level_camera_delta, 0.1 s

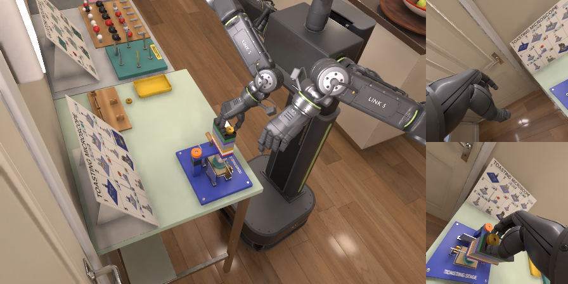R 104 797 729, 0 100 1, -98 0 -19, 21, tips 13 22 104, 20 56 106, 5 55 105, -9 36 47, -18 35 42. L 182 626 528, 0 100 0, 84 0 55, 33, tips 13 -8 105, 12 -70 105, 5 -37 62, -9 -34 56, -18 -33 50. Base. Camera 1046, 5 76 64, 100 -6 0

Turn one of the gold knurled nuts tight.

R499500499499466499503t500498500i500502500m500502500r500500500l500500500 L500500500500500500499t500500500i500500500m500500500r500500500l501500499 B500500500
